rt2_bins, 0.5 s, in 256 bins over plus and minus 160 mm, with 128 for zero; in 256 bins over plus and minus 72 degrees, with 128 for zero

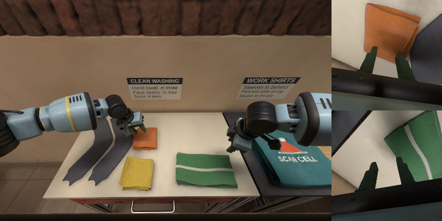R 418 -272 943, 17 -1 -98, -90 42 -16, 40. L 528 130 894, 17 -28 -95, -2 96 -29, 40. Base. Head 0 44. Camera 137 -1 1411, 72 0 -69, 0 -100 0

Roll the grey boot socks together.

0 105 229 114 132 136 60 163 157 90 134 143 130 149 163 128 128 128 128 128
